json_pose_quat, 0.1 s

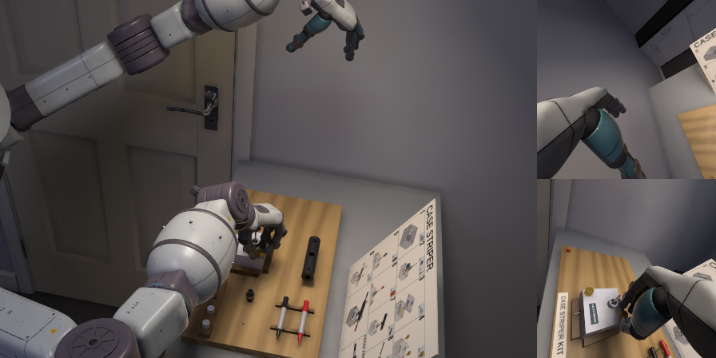R 774 -59 98, 4 1 -100, 87 49 4, 17, tips 21 39 153, 33 77 155, 9 77 154. L 940 195 477, -16 34 -93, -99 -4 16, 119, tips 21 14 152, 30 -130 154, 6 -130 154. Base. Camera 548 -1090 1157, 17 76 -63, 98 -17 6
{"right": {"position": [0.774, -0.059, 0.098], "rotation": [0.013, 0.505, 0.863, 0.016], "gripper": 0.017, "thumb": [0.021, 0.039, 0.153], "index": [0.033, 0.077, 0.155], "middle": [0.009, 0.077, 0.154]}, "left": {"position": [0.940, 0.195, 0.477], "rotation": [0.065, -0.698, 0.690, 0.178], "gripper": 0.119, "thumb": [0.021, 0.014, 0.152], "index": [0.030, -0.130, 0.154], "middle": [0.006, -0.130, 0.154]}, "base": [0.000, 0.000, 0.000]}

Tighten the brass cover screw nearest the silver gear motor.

{"right": {"rotation": [0.012, 0.506, 0.862, 0.017], "thumb": [0.021, 0.040, 0.153], "index": [0.033, 0.076, 0.155], "middle": [0.009, 0.076, 0.154]}, "left": {"thumb": [0.021, 0.013, 0.152]}}
